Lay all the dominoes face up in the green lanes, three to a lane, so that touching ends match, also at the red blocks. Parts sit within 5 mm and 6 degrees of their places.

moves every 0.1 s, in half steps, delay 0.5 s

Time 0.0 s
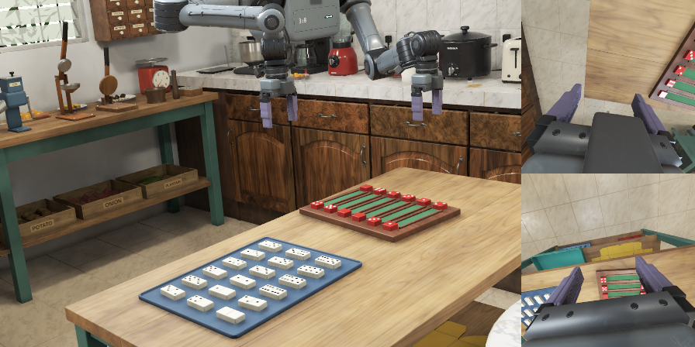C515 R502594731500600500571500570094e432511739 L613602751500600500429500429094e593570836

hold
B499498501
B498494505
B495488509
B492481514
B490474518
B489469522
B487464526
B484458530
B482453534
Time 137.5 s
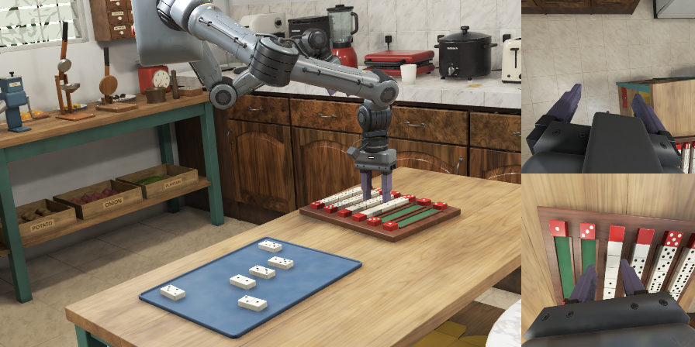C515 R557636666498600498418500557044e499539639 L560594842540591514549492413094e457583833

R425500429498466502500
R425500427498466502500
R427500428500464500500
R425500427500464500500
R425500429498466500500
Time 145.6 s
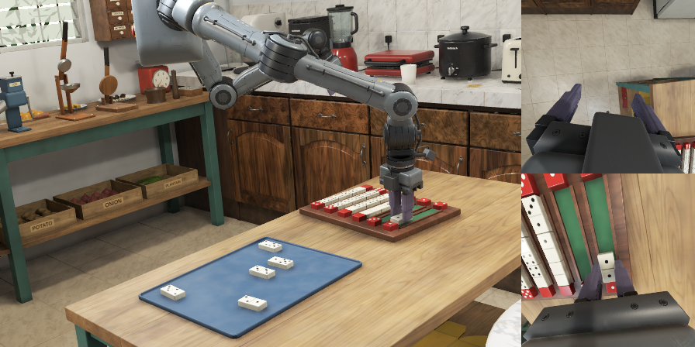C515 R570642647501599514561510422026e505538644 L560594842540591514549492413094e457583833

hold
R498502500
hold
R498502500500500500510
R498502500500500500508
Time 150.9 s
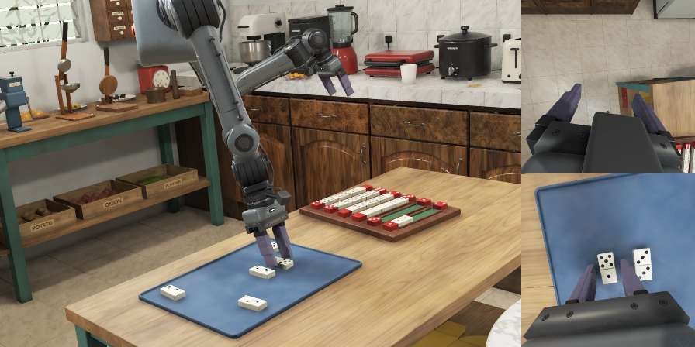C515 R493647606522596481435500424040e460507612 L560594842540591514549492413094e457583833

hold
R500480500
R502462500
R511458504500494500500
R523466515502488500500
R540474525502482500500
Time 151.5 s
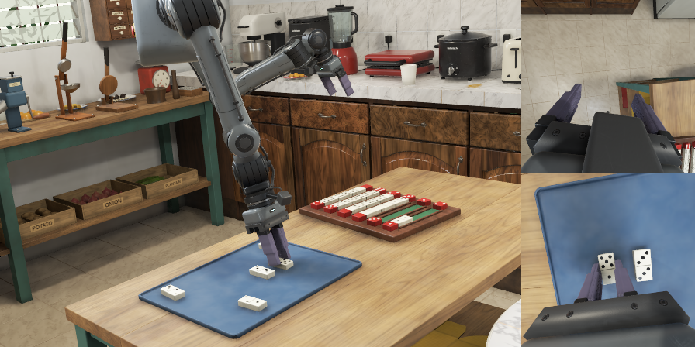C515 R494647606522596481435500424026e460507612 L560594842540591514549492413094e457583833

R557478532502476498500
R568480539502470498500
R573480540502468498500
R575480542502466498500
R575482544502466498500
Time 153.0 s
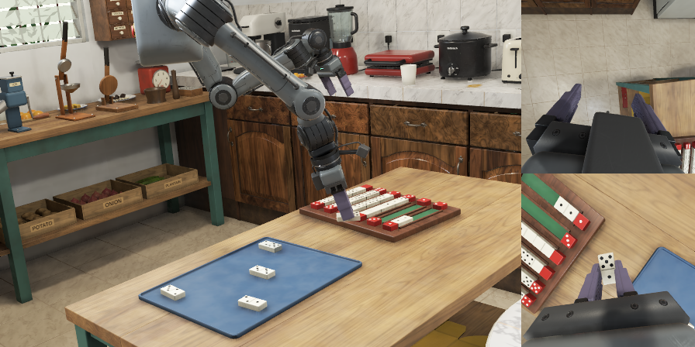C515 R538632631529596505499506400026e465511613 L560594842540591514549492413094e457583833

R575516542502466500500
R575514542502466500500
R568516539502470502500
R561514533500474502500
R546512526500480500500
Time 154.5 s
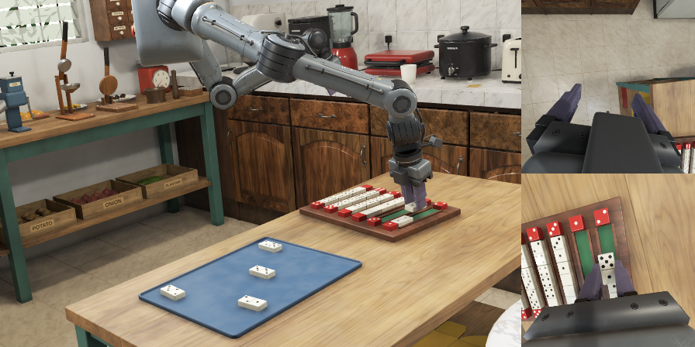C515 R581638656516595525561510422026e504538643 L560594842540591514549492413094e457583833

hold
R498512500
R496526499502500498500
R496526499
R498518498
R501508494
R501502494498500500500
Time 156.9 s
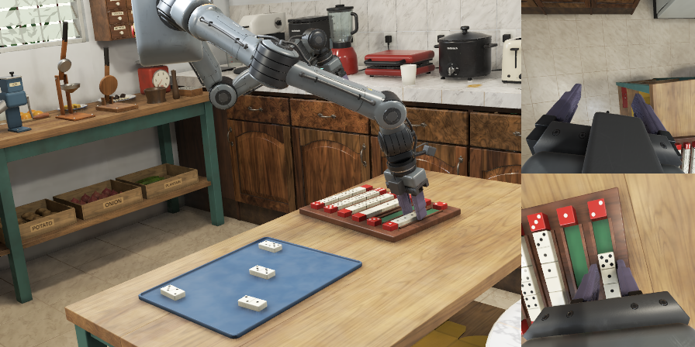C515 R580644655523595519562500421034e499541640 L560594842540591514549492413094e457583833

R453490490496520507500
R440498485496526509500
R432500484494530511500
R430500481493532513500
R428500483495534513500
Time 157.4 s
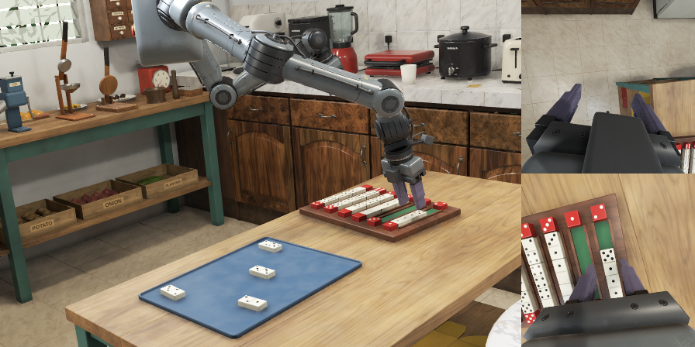C515 R577636654523596515556500417044e495536634 L560594842540591514549492413094e457583833

R428502483497534514500
R428502481497532514500
R428500481499532514500
R428500483499532514500
R428500483499532514500
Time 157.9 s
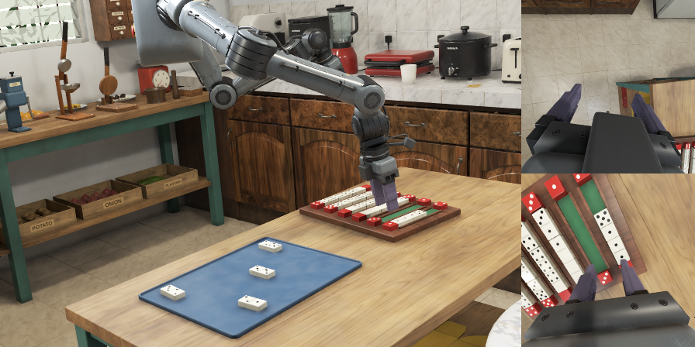C515 R560635650516599506533500406044e487533627 L560594842540591514549492413094e457583833

R428500483501534515500
R428500481501534515500
R428502481501532515500
R428502483503532513500
R428504483505532513500
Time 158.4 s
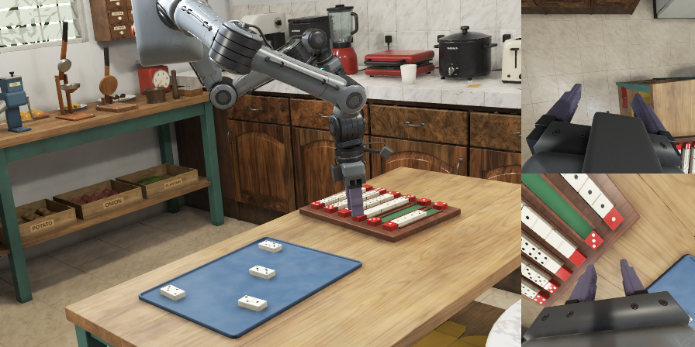C515 R540635645504600500502500400044e479529621 L560594842540591514549492413094e457583833

R428506481505532513500
R428510483505534513500
R428514483506534511500
R428516483506532511500
R432514482508530512500
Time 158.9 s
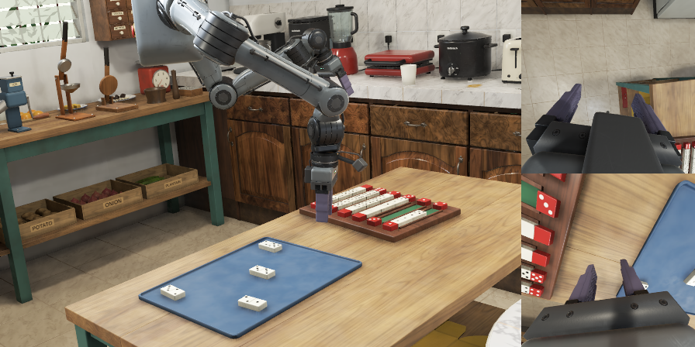C515 R520636640492600503470500404044e472522617 L560594842540591514549492413094e457583833

R438512485508528510500
R450510487507522508500
R463510490505516505500
R477508493504512503500
R486504497
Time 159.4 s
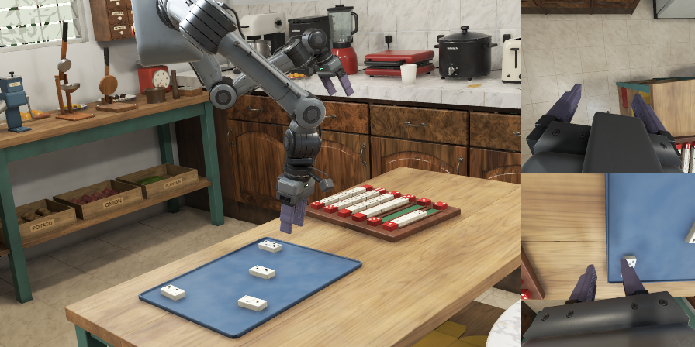C515 R500639635482598512442500419044e466515614 L560594842540591514549492413094e457583833

R494502499500502500500
hold
hold
hold
hold
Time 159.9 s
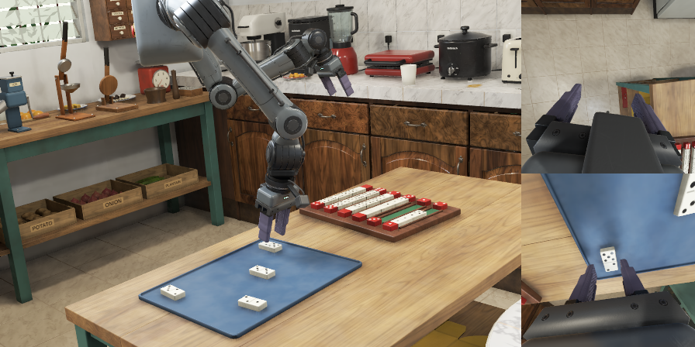C515 R489642632480596521429500430044e463511613 L560594842540591514549492413094e457583833

R500502500
hold
R500500500
hold
R500506500
R498518502500498500500
R495524503
R498522502
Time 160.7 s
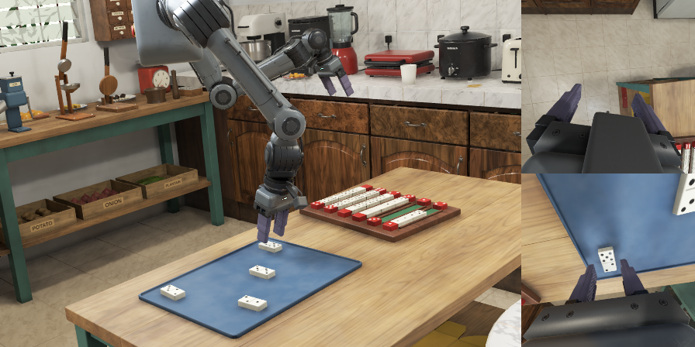C515 R489642632480596520428500430044e463511613 L560594842540591514549492413094e457583833

R498516498500500502460
R500508500500500502460
R502502500500500500460
hold
R500500500500500500461
hold
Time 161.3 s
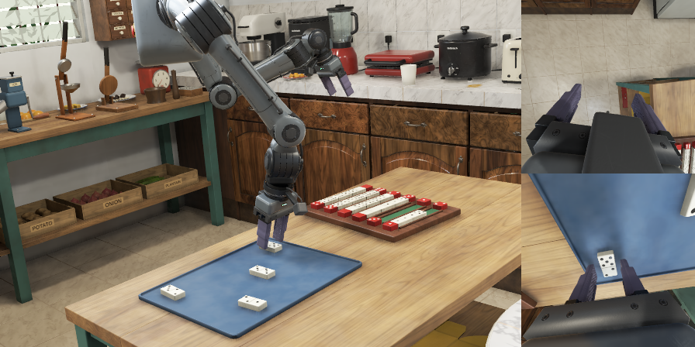C515 R488646632480596520429500429044e464515613 L560594842540591514549492413094e457583833

hold
hold
hold
hold
hold
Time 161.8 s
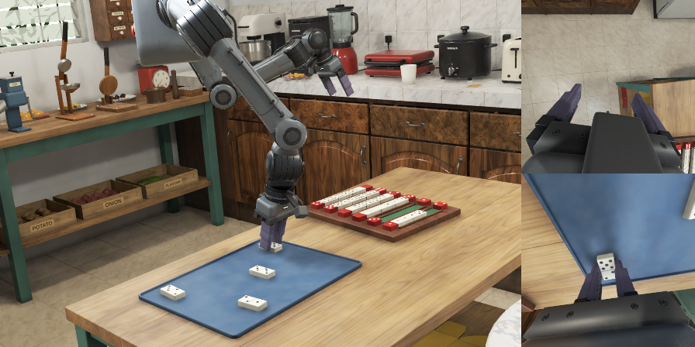C515 R488647632479596520429499429026e465516613 L560594842540591514549492413094e457583833

R500480500
R502462500
R512460502500506500500
R523466507502512500500
R538474512502518498500
R554478515502526498500
R565480522502530498500
R573480523500534498500
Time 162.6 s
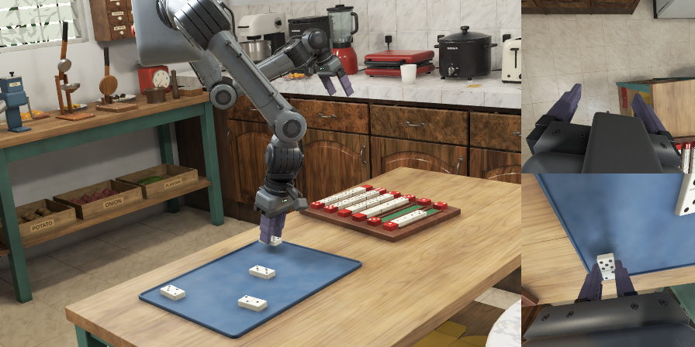C515 R489641632480596520428499431026e463511613 L560594842540591514549492413094e457583833

R575480522500536498500
R575480522500534498500
R575486524500534498500
R575494524500536498500
R575498522501536496500
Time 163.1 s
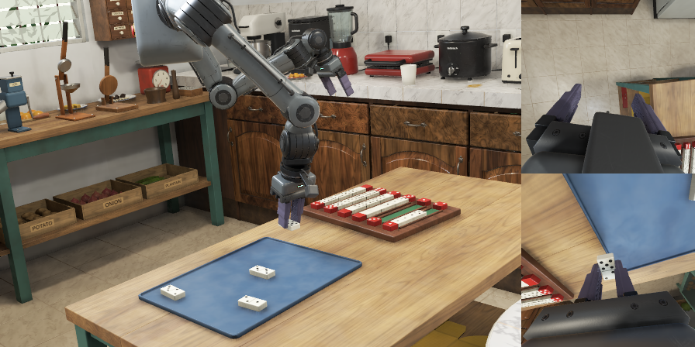C515 R505635637487596526413502451026e465511613 L560594842540591514549492413094e457583833

R573500521501534496500
R575500524500534498500
R577500522500536498500
R575500522500536498500
R573500521498536498500e531526519
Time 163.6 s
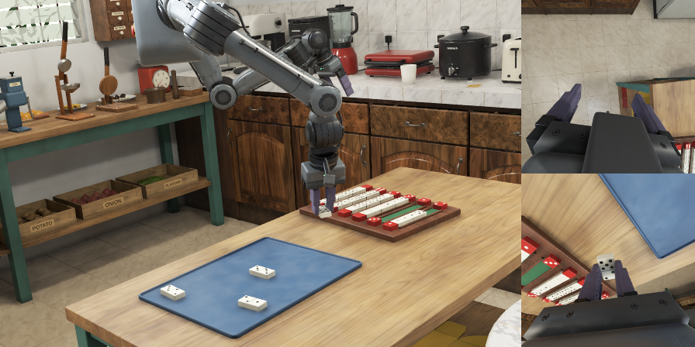C515 R524632643497596529402503480026e468516614 L560594842540591514549492413094e457583833

R575500524498534498500
R577500522499534496500
R573502521498536498500
R573502523498536498500
R575506524498534498500
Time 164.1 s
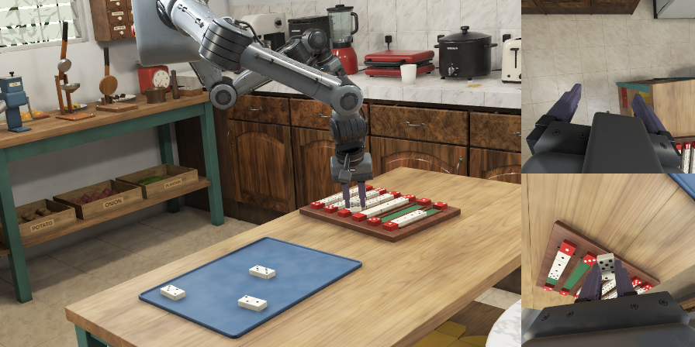C515 R544632649509595529401505514026e474526618 L560594842540591514549492413094e457583833

R575512522498534498500
R575514522498536498500
R573514521498536498500
R567512520498532498500
R559512519498528498500
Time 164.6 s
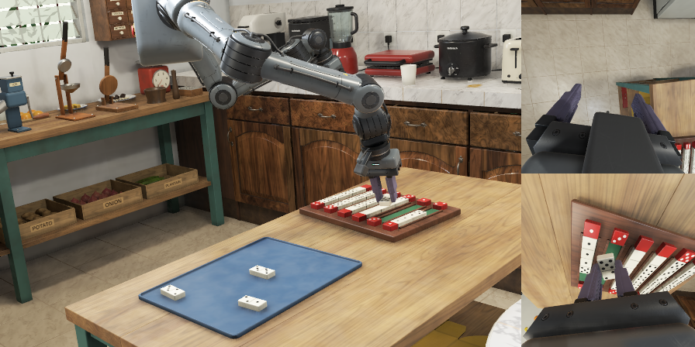C515 R565632655520595522412507546026e484534626 L560594842540591514549492413094e457583833

R546510514498522498500
R533508509498514498500
R518504504498508500500
R508504502500504500500
hold
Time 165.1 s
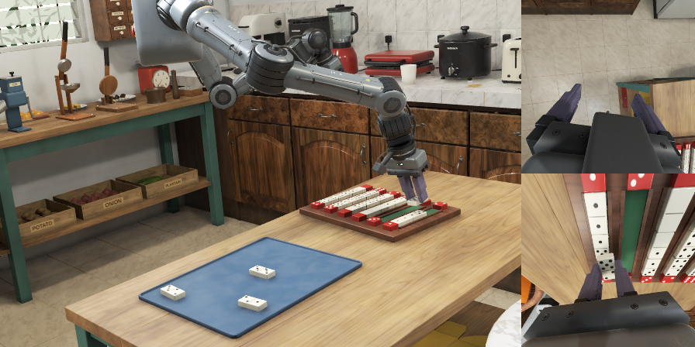C515 R585636661527595514431509572026e497543639 L560594842540591514549492413094e457583833

hold
hold
hold
hold
hold
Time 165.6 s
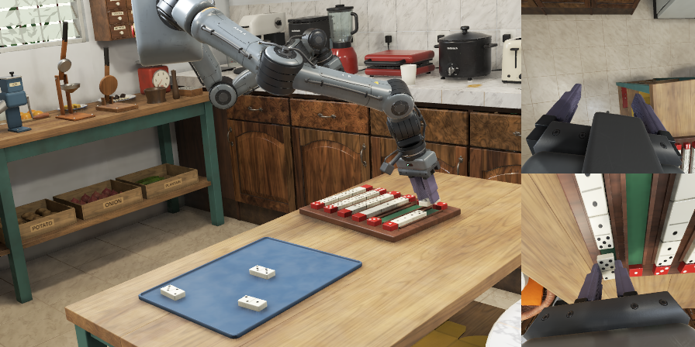C515 R591638663529595510439510579026e502545647 L560594842540591514549492413094e457583833

hold
R500514500
R500526500
R500526502
R500518500
R500508502
R497504505500500502500
R498504502509500508500
R500506500516500513500
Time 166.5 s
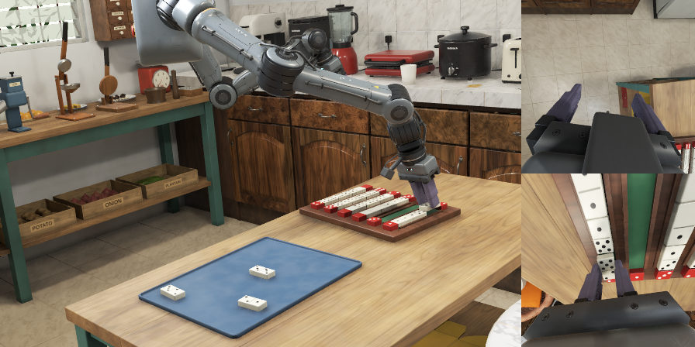C515 R591641663529595511439510578026e503546648 L560594842540591514549492413094e457583833

R502504500512500509500
hold
hold
hold
R498502500500500500510
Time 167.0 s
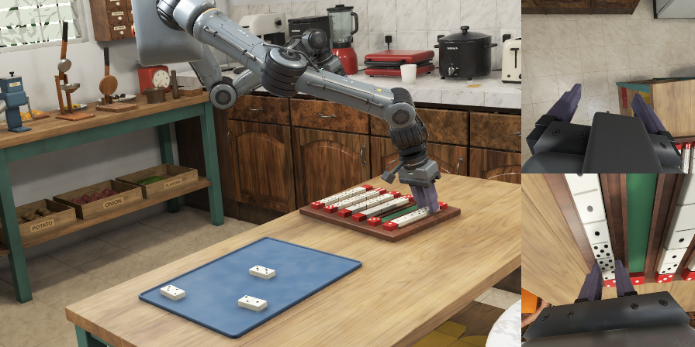C515 R591644663525596515439504579026e505547651 L560594842540591514549492413094e457583833

R498502500500500500508
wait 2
R500496500500500500508
R500480500
R498464498
R490460490498496502500
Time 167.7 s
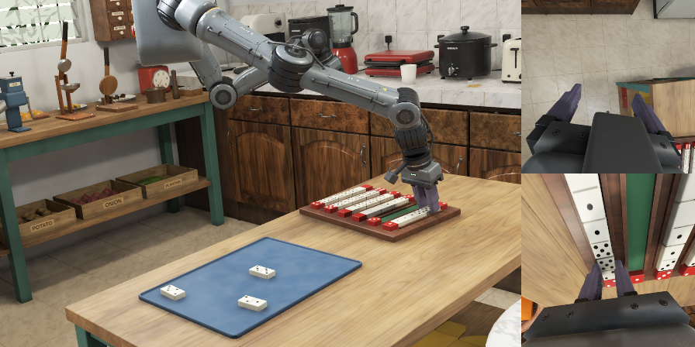C515 R592644664523596518439500579026e509546656 L560594842540591514549492413094e457583833

R475468484498488502500
R458482475498480502500
R442496463497474504500
R431500457497468505500
R424500453497466505500
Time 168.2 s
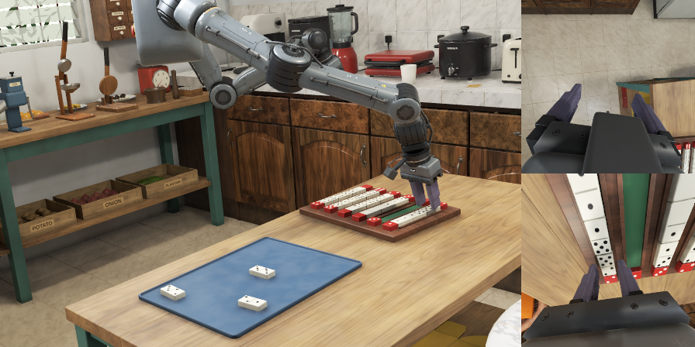C515 R591640663523596518439500579043e507545652 L560594842540591514549492413094e457583833

R420500451495464503500
R421502449495464503500e455470450
R422500451495464503500
R422498451495464503500
R420500451493464503500
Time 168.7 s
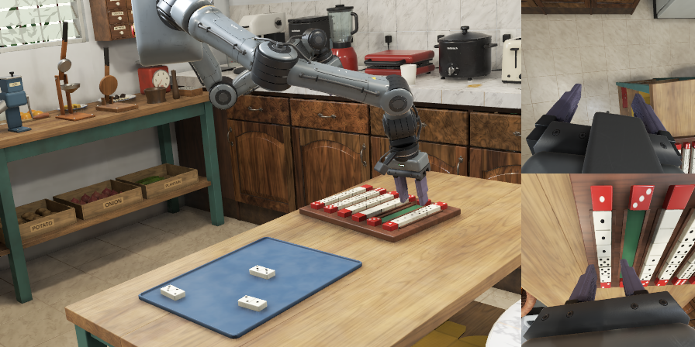C515 R578635655516597519424500565044e498541640 L560594842540591514549492413094e457583833

R422500451493464503500
R422500451493464503500
R422502451496466501500
R422500451496466501500
R423500449494464501500
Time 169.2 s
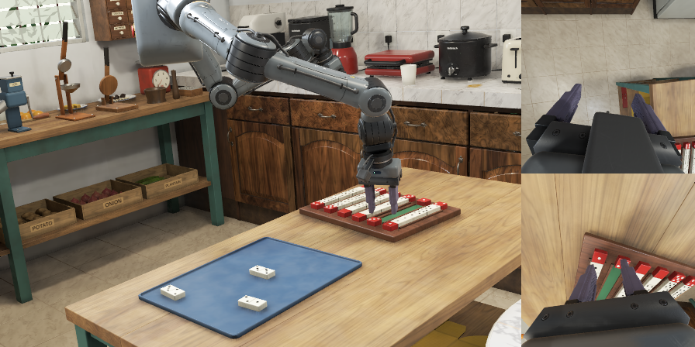C515 R554635640506598518405500531044e483532624 L560594842540591514549492413094e457583833

R422500451494464499500
R420500451494464499500
R420500451494464499500
R422500451494464499500
R423506449494464499500
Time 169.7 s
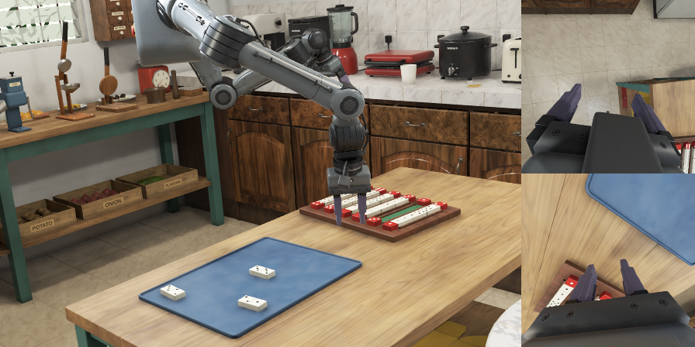C515 R534635628500599514400500501044e474524618 L560594842540591514549492413094e457583833

R423512449495464497500
R422516451495466497500
R422518451495466497500
R429518457495468497500
R439516461496472497500
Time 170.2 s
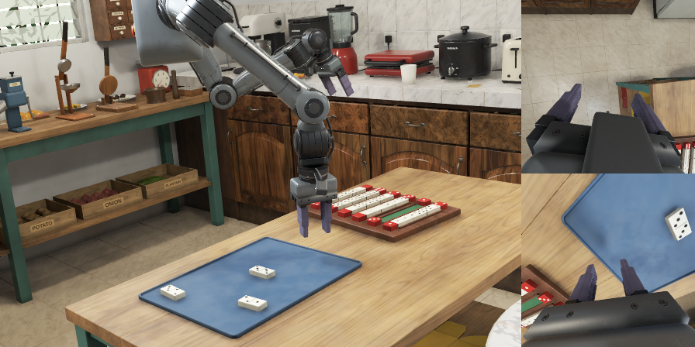C515 R513635614497600507406500466044e464510613 L560594842540591514549492413094e457583833

R453514470496478497500
R468512479498484498500
R480508488
R491504494498496500500
hold
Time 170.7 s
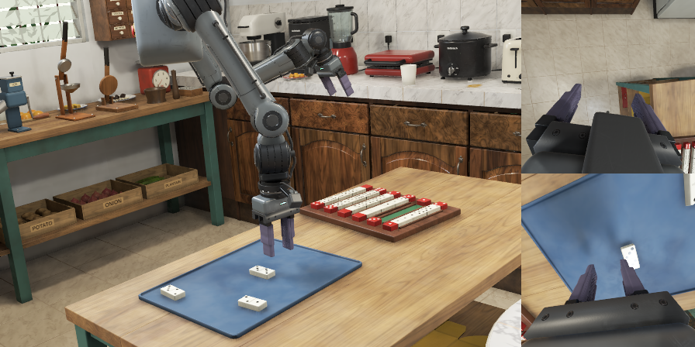C515 R491640600498600501422500437044e460502612 L560594842540591514549492413094e457583833

R500502500500500500500
hold
hold
hold
R500512500
